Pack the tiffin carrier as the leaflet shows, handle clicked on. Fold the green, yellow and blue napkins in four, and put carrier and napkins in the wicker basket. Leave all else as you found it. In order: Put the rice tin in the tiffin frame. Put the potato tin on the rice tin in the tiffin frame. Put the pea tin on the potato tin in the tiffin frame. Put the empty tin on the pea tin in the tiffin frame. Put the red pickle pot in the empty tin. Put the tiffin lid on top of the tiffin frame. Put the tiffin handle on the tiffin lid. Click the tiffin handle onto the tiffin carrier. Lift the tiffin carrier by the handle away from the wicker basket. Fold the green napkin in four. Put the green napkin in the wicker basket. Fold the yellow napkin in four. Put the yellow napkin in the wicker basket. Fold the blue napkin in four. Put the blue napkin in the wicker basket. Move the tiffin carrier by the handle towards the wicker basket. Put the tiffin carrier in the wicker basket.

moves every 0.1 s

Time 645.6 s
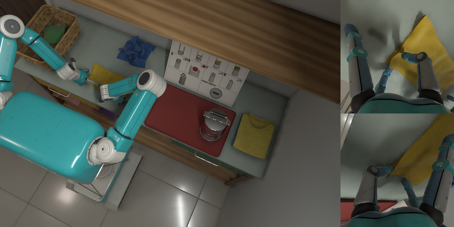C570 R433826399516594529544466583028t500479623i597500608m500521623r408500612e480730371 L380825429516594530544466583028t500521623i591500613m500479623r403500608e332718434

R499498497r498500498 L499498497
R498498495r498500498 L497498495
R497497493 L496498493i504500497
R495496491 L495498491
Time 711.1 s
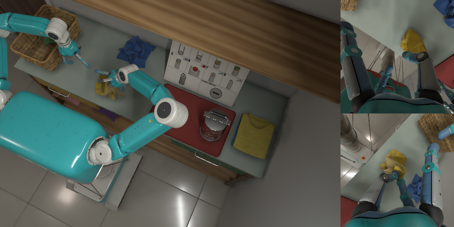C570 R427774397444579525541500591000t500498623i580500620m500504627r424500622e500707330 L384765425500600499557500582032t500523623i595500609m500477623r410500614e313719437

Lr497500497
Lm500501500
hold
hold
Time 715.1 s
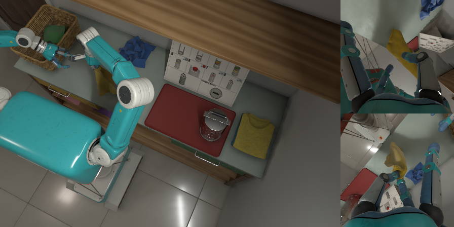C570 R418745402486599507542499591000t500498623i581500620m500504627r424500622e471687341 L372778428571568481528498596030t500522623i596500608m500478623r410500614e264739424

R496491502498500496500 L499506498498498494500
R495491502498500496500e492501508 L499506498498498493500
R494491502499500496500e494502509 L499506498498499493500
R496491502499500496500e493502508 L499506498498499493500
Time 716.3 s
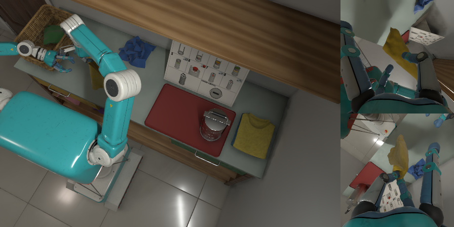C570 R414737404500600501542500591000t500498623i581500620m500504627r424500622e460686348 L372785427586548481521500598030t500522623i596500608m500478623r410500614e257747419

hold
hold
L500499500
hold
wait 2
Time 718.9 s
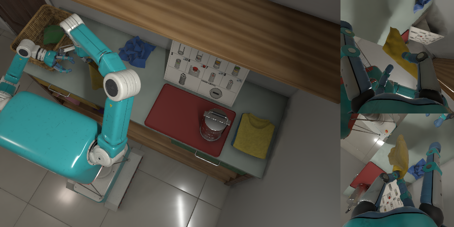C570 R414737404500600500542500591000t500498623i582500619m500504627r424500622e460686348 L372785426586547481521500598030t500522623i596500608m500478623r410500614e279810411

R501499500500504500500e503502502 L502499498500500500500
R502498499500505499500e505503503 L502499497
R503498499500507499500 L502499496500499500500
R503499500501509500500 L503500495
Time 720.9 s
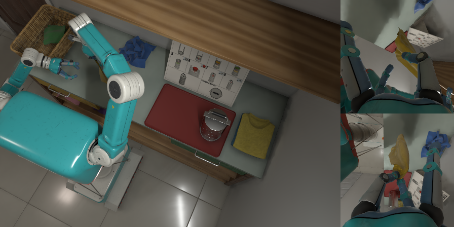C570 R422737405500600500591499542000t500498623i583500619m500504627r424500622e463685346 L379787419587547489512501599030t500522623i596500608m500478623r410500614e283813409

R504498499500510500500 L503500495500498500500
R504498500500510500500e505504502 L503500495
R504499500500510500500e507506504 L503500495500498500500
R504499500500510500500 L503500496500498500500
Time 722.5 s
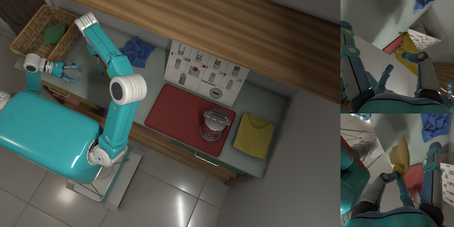C570 R427736406500600500600500500000t500498623i583500619m500504627r424500622e465685344 L382788415588547495506500600030t500522623i596500608m500478623r410500614e305826399

hold
hold
hold
hold
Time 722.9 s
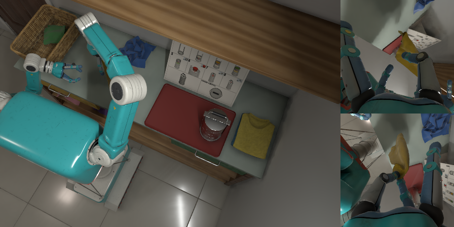C570 R427736406500600500600500500000t500498623i583500619m500504627r424500622e465685344 L382788415588547495506500600030t500522623i596500608m500478623r410500614e305826399

hold
hold
hold
hold
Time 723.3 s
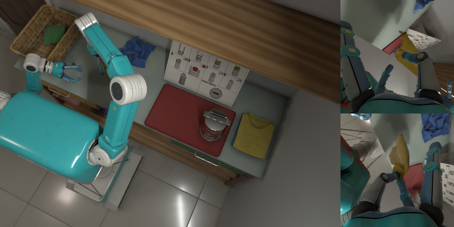C570 R427736406500600500600500500000t500498623i583500619m500504627r424500622e465685344 L382788415588547495506500600030t500522623i596500608m500478623r410500614e305826399

hold
hold
hold
hold
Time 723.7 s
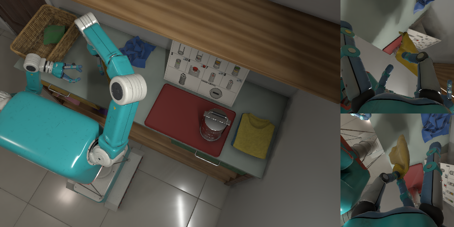C570 R427736406500600500600500500000t500498623i583500619m500504627r424500622e465685344 L382788415588547495506500600030t500522623i596500608m500478623r410500614e305826399

hold
hold
hold
hold
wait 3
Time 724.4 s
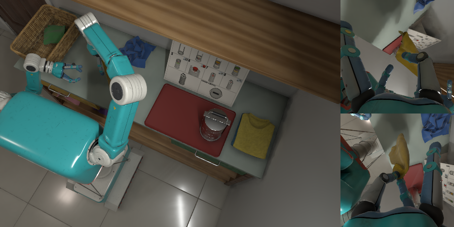C570 R427736406500600500600500500000t500498623i583500619m500504627r424500622e465685344 L382788415588547495506500600030t500522623i596500608m500478623r410500614e305826399

hold
hold
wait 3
R500498500500501500500
R501498500500503500500e503502502
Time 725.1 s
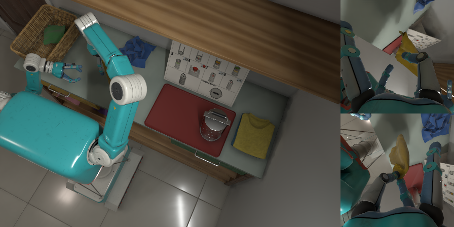C570 R427736406500600500600500500000t500498623i583500619m500504627r424500622e465685344 L382788415588547495506500600030t500522623i596500608m500478623r410500614e305826399

R501499499500505500500e505504503
R502499499500506500500e504503502
R503498500500507500500
R503498500500509500500
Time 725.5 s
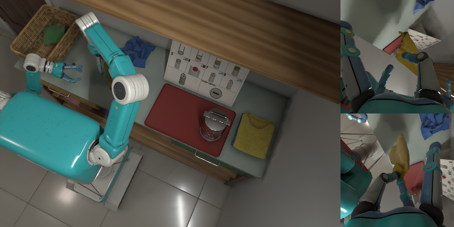C570 R428736406500600500600500491000t500498623i583500619m500504627r424500622e467687345 L382788415588547495506500600030t500522623i596500608m500478623r410500614e305826399

R503498500500510500500
R503498500500510500500
R503498499501509500500
R503498499501509500500
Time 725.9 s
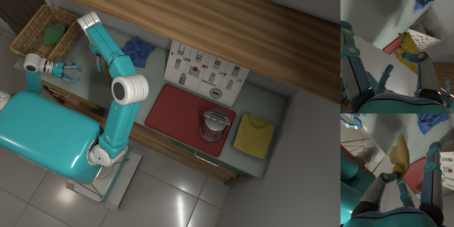C570 R430736406500600500597500477000t500498623i583500619m500504627r424500622e467686344 L382788415588547495506500600030t500522623i596500608m500478623r410500614e305826399

R503498499500509500500
R503499500500510500500
R503499500500510500500
R503498500500509500500
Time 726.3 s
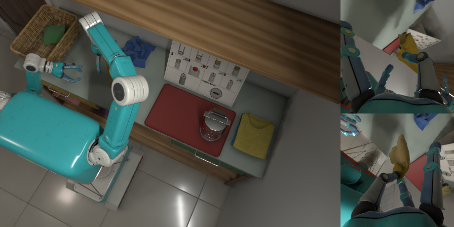C570 R431736406500600500593500463000t500498623i583500619m500504627r424500622e467686343 L382788415588547495506500600030t500522623i596500608m500478623r410500614e305826399

R503498499500509500500
R502499499500509500500
R503499500500509500500
R503499500500509500500
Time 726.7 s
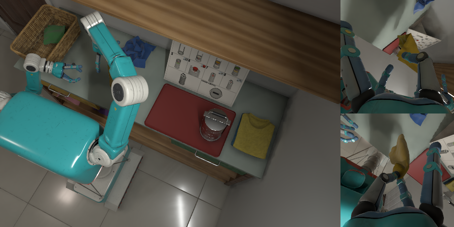C570 R432736406500600500587500451000t500498623i583500619m500504627r424500622e466685342 L382788415588547495506500600030t500522623i596500608m500478623r410500614e305826399

R503499499500510500500
R503498499500510500500
R503498499500509500500e497497497
R503499500500509500500
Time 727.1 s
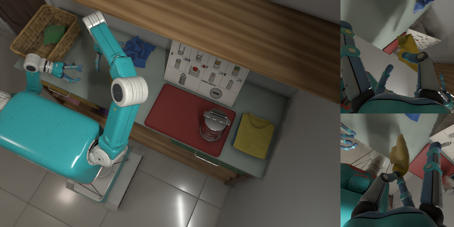C570 R434736406500600499579500439000t500498623i583500619m500505627r424500622e466684341 L382788415588547495506500600030t500522623i596500608m500478623r410500614e305826399

R502499500500508500500
R503499500501507500500t500527478
R502499499501506500500m500453458
R501498499500505500500
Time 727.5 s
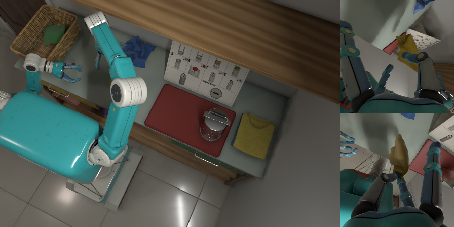C570 R435736406500600500572500430000t500499623i583500619m500506628r424500622e466684341 L382788415588547495506500600030t500522623i596500608m500478623r410500614e305826399

R500498499500504500500
R501499500500503500500
hold
hold
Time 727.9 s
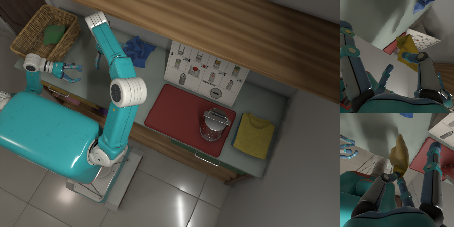C570 R436736406500600500569500427000t500499623i583500619m500506628r424500622e466684341 L382788415588547495506500600030t500522623i596500608m500478623r410500614e305826399

hold
hold
hold
hold
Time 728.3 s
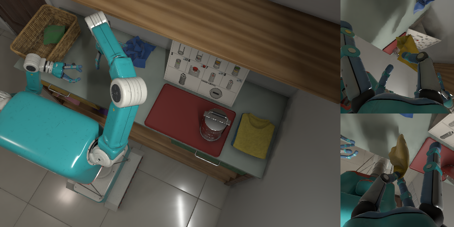C570 R436736407500600500569500427000t500499623i583500619m500506628r424500622e466684341 L382788415588547495506500600030t500522623i596500608m500478623r410500614e305826399

hold
hold
hold
hold
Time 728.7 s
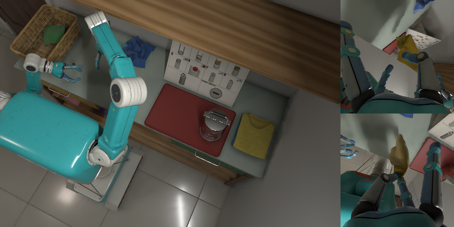C570 R436736407500600500569500427000t500499622i583500619m500506628r424500622e466684341 L382788415588547495506500600030t500522623i596500608m500478623r410500614e305826399

hold
Le485494507
Le471488514
Le468485516
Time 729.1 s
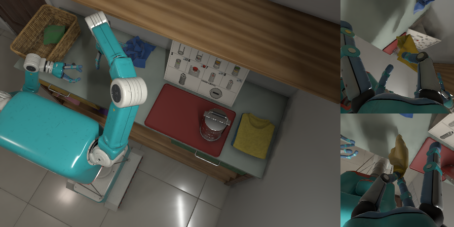C570 R436736406500600500569500427000t500500622i583500619m500506628r424500622e466684341 L383788415588547495506500600030t500522623i596500608m500478623r410500614e299823402

Le471484514
R500498499m500452457 Le475484511
L500499499e482488508
Le491494504
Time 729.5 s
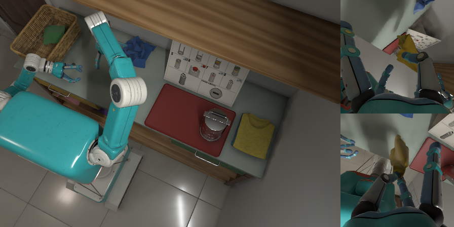C570 R435736406500600500569500427000t500500622i583500619m500507628r424500622e466684341 L383788415588547495506500600030t500522623i596500608m500478623r410500614e289817407

hold
hold
hold
hold
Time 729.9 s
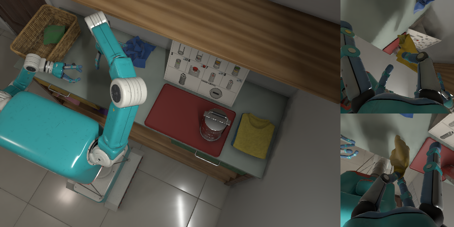C570 R435736406500600500569500427000t500500622i583500619m500507628r424500622e466684341 L383788415588547495506500600030t500522623i596500608m500478623r410500614e288817408

hold
hold
hold
hold
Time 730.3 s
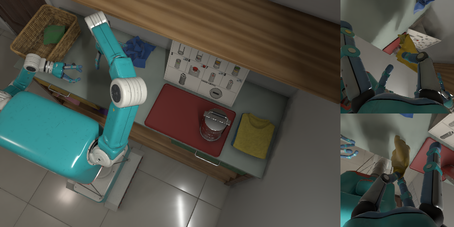C570 R435736406500600500569500427000t500500622i583500619m500507628r424500622e466684341 L383788415588547495506500600030t500522623i596500608m500478623r410500614e288817408

hold
hold
hold
hold
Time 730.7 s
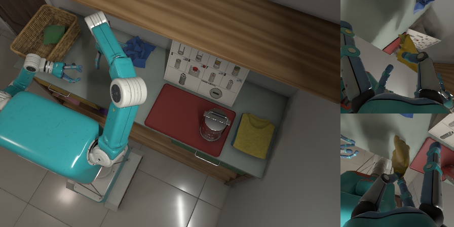C570 R435736406500600500569500427000t500500622i583500619m500507628r424500622e466684341 L383788415588547495506500600030t500522623i596500608m500478623r410500614e288817408

hold
hold
hold
hold
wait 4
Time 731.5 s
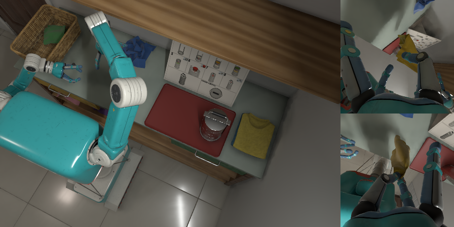C570 R435736406500600500569500427000t500500622i583500619m500507628r424500622e466684341 L383788415588547495506500600030t500522623i596500608m500478623r410500614e288817408

hold
hold
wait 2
R500499499500498500500
R500499499500495500500 L500498499
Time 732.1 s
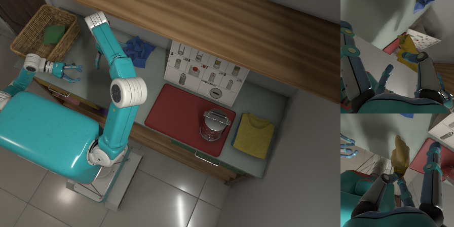C570 R436736406500600500570500429000t500500622i583500619m500507628r424500622e466684341 L383788415588547495506500600030t500522623i596500608m500478623r410500614e288817408

R500498499500493500500 L500497499e504501499
R500498499500491500500
R500499499500488499500 L500497500
R500499498500485499500 L501497500500501500500
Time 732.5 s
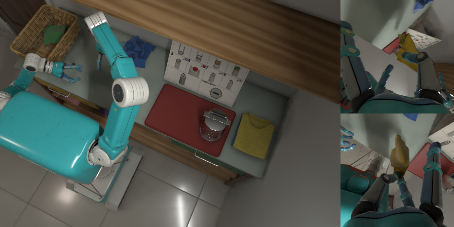C570 R436736406500600500581499441000t500501622i583500619m500507628r424500622e467685341 L383787415588547495506500600030t500522623i596500608m500478623r410500614e289817408

R499499498500484500500 L501496500
R500499499500485500500 L501496499
R500499499500485500500e502501500
R500498499500484500500 L500497500
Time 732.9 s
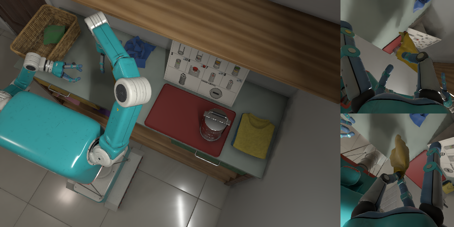C570 R436736406500600500592500461000t500501622i583500619m500507628r424500622e469686342 L383786415588547494507500600030t500522623i596500608m500478623r410500614e290816409

R499498498500484500500 L500496500
R500499498500485500500 L501496500500501500500
R500499499500485500500 L501496499
R500499499500484500500
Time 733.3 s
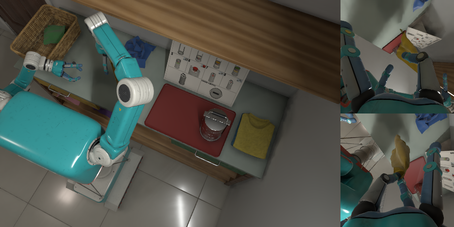C570 R436736406500600500599500484000t500501622i583500619m500507628r424500622e471687342 L384785415588547493508500600030t500522623i596500608m500478623r410500614e291815410

R500499498500484500500 L500497499
R500498498500485500500 L501496500
R500499499500485500500 L501496500
R499499499500485500500 L501497499500501499500
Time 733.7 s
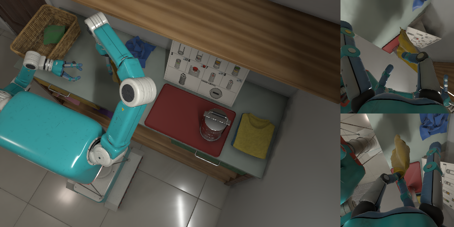C570 R436736405500600500600500507000t500501622i583500619m500507628r424500622e473689343 L384784415588547493508500600030t500522623i596500608m500478623r410500614e291815411

R499499498500484500500 L501497499
R500498498500484500500e501501500 L500496499500501500500
R500499499500485500500 L500496500
R499499499500485500500 L501497500
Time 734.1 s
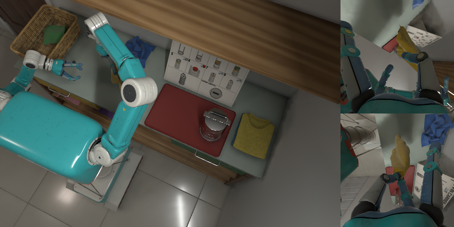C570 R436736405500600500595500530000t500501622i583500619m500507628r424500622e474690344 L384783415588546492509500600030t500522623i596500608m500478623r410500614e292814412

R500499499500485500500 L501497499
R500498499500484500500 L501496499500501500500
R500498499500484500500
R500499498500485500500 L500497500
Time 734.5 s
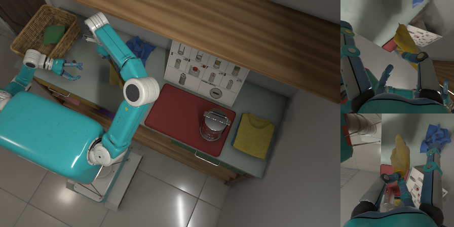C570 R436736405500600500586501552000t500501622i583500619m500507628r424500622e475691345 L385782415588546491510501600030t500522623i596500608m500478623r410500614e293814413

R500499498500485500500 L501496500
R499498499501484500500 L501496499500501499500
R500499499500485500500 L501497499
R500499498500485499500 L500497500
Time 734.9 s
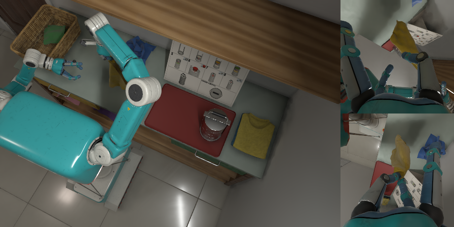C570 R436736405500600500571500570000t500501622i583500619m500507628r424500622e477693346 L385781415588546490511501599030t500522623i596500608m500478623r410500614e293814414

R500499499500485499500e501501500 L501497500
R499498499500484500500 L501496500500501500500
R499498499500484500500
R500499499500485500500 L500497499
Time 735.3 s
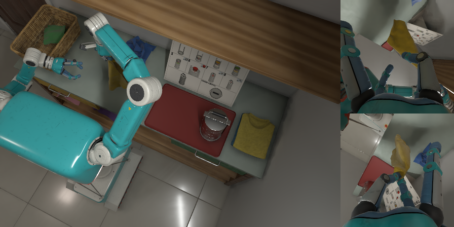C570 R436736405500600500553500585000t500501622i583500619m500507628r424500622e477694346 L386781416588546489512501599030t500522623i596500608m500478623r410500614e294813415

R500499498500485500500 L500496499
R500498498500484500500 L501496499501501500500
R500499499500484500500 L501496499
R500499499500485500500
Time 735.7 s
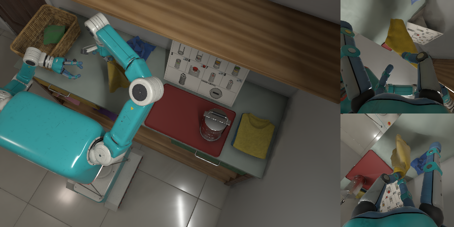C570 R436736404500600500532500595000t500501622i583500619m500507628r424500622e479696347 L386779415588546489513500599030t500522623i596500608m500478623r410500614e295812416

R499499498500485500500 L500497500
R499499498500485500500e501501500 L501496500500501500500
R500499499500485500500 L501496499
R500498499500484500500 L501497499
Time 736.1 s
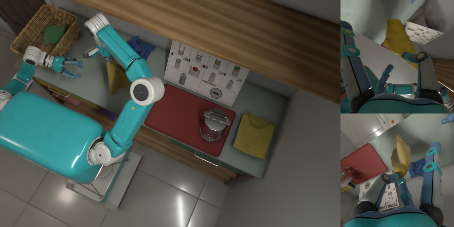C570 R436736404500600500509500600000t500501622i583500619m500507628r424500622e480697348 L386778415588546488513500599030t500522623i596500608m500478623r410500614e295811417

R500499499500484500500 L501497499500501499500
R499499498500485500500 L501496500
R499499498500485500500 L500496500
R500498498500484500500 L500497499
